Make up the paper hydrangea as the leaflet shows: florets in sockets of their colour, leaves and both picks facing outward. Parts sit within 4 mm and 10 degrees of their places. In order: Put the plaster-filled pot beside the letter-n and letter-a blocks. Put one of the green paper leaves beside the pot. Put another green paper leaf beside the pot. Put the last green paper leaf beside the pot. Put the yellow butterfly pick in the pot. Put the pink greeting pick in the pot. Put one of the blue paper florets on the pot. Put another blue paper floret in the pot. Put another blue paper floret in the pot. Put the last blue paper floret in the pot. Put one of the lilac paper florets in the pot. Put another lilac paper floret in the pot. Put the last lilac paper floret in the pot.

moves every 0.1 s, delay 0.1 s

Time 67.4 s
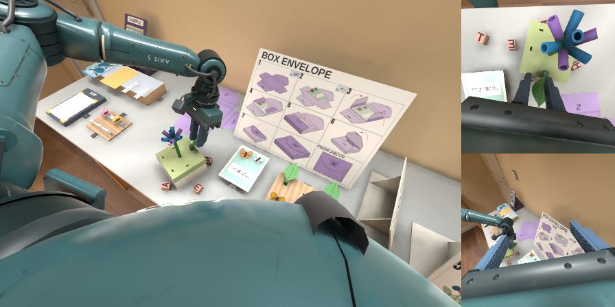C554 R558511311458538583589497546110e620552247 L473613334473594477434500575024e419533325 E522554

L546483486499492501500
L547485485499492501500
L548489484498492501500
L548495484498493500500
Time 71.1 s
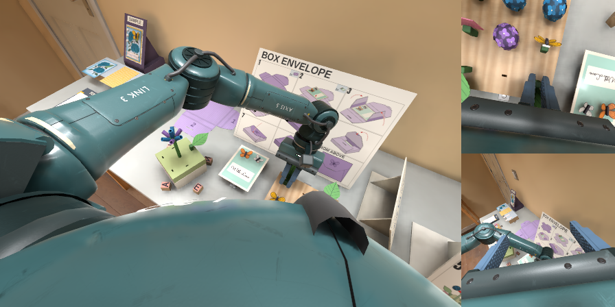C554 R558511311458538583589497546110e620552248 L537632310477592468416499555011e480551321 E522554

hold
L500489501
L500478501
L499471501
L496470500500499501500e492480506
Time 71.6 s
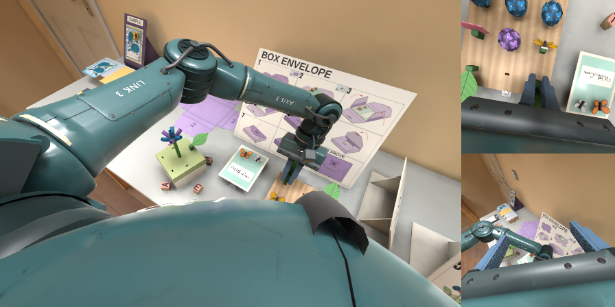C554 R558511311458538583589497546110e620552247 L536626310478592468416499555011e479548322 E522554

L486468505501494501500e482475510
L473468510502490501500
L464469514502487501500
L460471515502485502500
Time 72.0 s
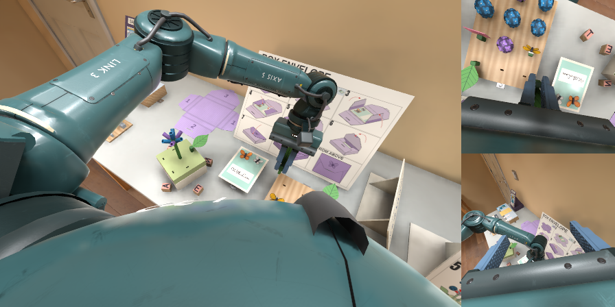C554 R558513311458538583589497546110e620553247 L528614313480593468411497546011e470540326 E522554

L459470516502484502500
L458472515502485502500
L456475516502484502500e449480499
L456478517502483501500e449483495
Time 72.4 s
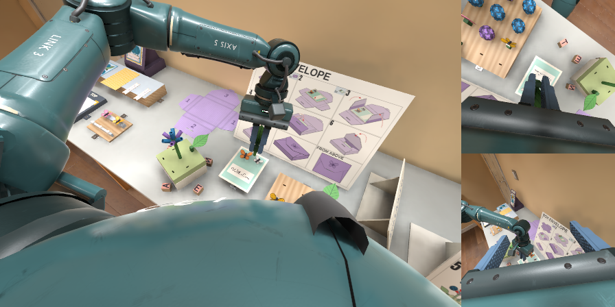C554 R558513311458538583589497546110e620553247 L510601320486593467403493523011e448531330 E522554

L455482518502482501500e447487491
L454484518501482501500
L453489518501482500500
L453493519501482500500
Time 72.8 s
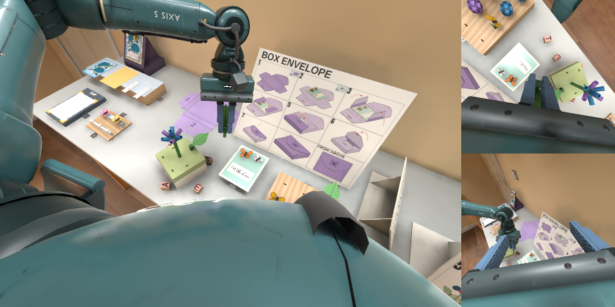C554 R558511311458538583589497546110e620552248 L491592327494594467400493496011e425524326 E522554

L454497519501482499500
L454500519501482499500e456505477
L453505519500481498500e461505476
L454509519500482498500
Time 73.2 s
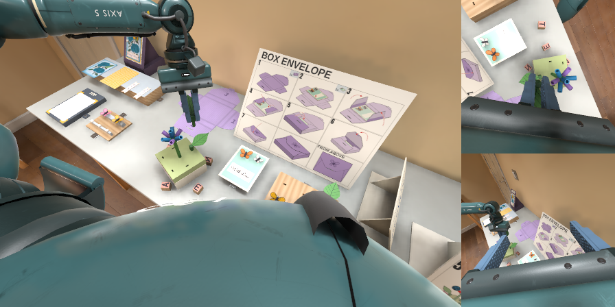C554 R558511311458538583589497546110e620552247 L470592335505595469405495469011e405526317 E522554

L455514518500482497500
L459520514500482497500
L471531505500485498500
L484540495500488499500
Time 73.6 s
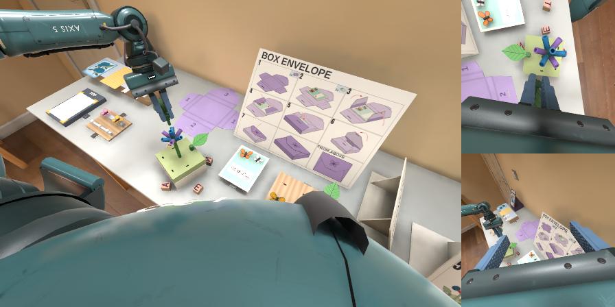C554 R558511311458538583589497546110e620552247 L452599342518594472417499444011e391530306 E522554

L497535490500493499500
L503524490
L504511494501499500500
L502503498
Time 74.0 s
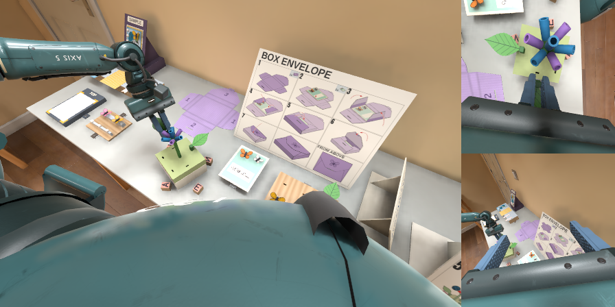C554 R558511311458538583589497546110e620552247 L450612338521594473422500437011e388535303 E522554

L501500499500500500500
hold
hold
L503505496500501501500
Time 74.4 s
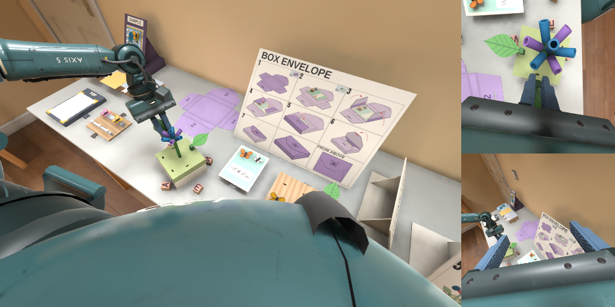C554 R558511311458538583589497546110e620552247 L451612337521594474422500437011e387535303 E522554

L506510492499501501500
L505509493
L502505498
hold
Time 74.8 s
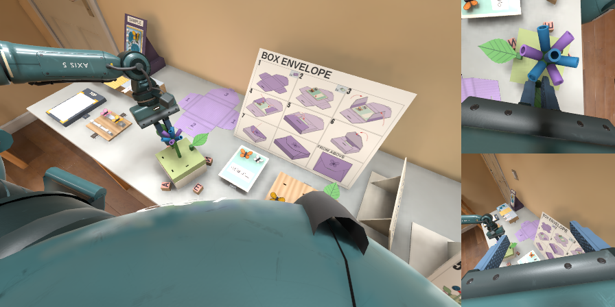C554 R558511311458538583589497546110e620552247 L452615335520594473422499438011e388535304 E522554

hold
hold
L499502500500500501500
L499503500
L500504500
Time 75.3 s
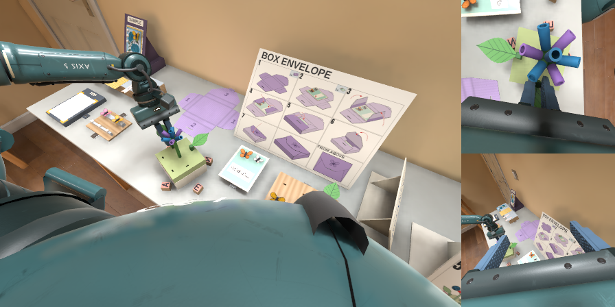C554 R558511311458538583589497546110e620552247 L452616335519594472422498438011e389536304 E522554

L500505500
L500509500
L500513500e502500504
L500512500e503499504
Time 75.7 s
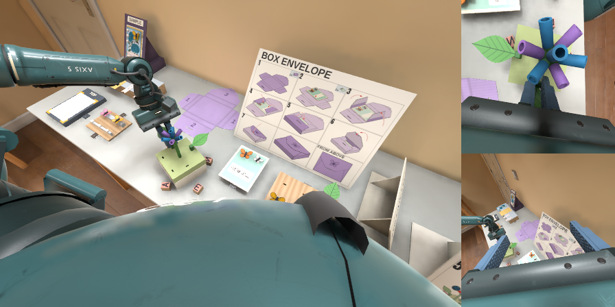C554 R558511311458538583589497546110e620552247 L452619335519594473422498438011e389536305 E522554

L500508500
L500504500
hold
hold
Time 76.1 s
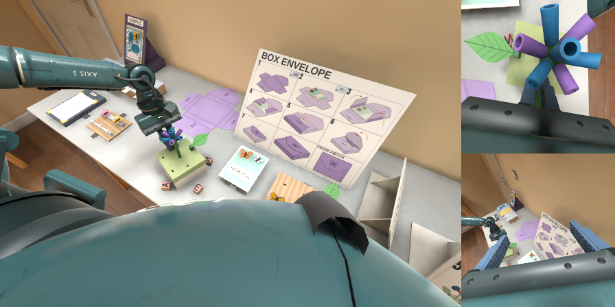C554 R558512311458538583589497546110e620552247 L452623335519594472422498438011e390536306 E522554

L500501500500500500513
hold
hold
hold
L499498501
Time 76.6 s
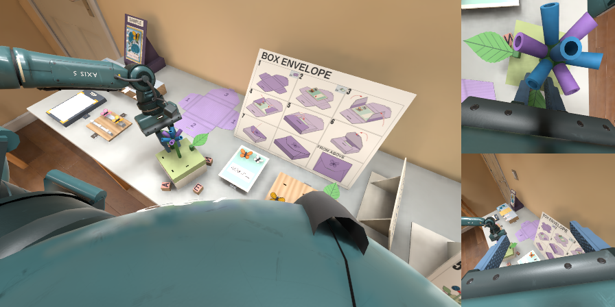C554 R558512311458538583589497546110e620552247 L452623335519594472422498438024e390537306 E522554

L497488504
L494478508
L493470510
L494467513
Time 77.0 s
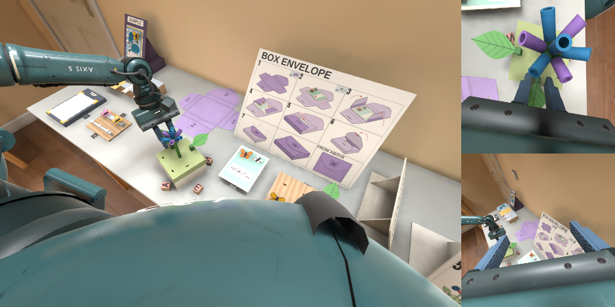C554 R558512311458538583589497546110e620552247 L451618337519594473422498438024e389536305 E522554

L503468521
L511472526500500500500
L513479523
L510487516
